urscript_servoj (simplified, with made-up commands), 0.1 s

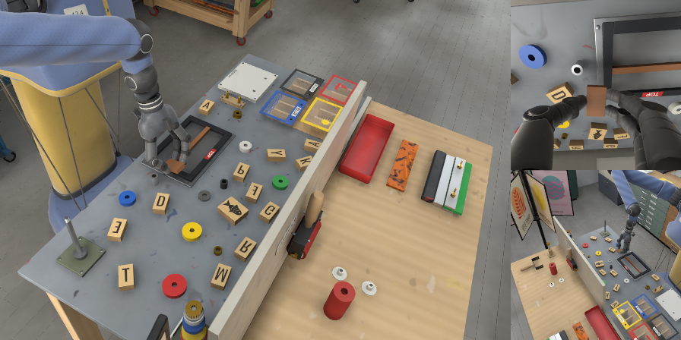R joints 118 40 -119 137 -67 -10 94, 608 -167 86, 29 3 -96, 1 100 3, 29, tips 0 -26 177, 15 26 178, -15 26 178. Torso joints 645. Base. Camera 1172 -743 938, -32 60 -73, 82 56 11
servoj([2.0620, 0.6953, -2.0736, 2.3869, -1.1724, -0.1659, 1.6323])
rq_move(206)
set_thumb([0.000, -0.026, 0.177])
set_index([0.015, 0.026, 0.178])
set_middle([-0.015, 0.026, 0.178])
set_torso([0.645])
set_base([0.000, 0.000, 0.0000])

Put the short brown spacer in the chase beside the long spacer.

servoj([2.0495, 0.6194, -2.0411, 2.3954, -1.1532, -0.1068, 1.6812])
rq_move(231)
set_thumb([0.000, -0.017, 0.174])
set_index([0.015, 0.019, 0.176])
set_middle([-0.015, 0.019, 0.176])
set_base([0.000, 0.000, 0.0002])
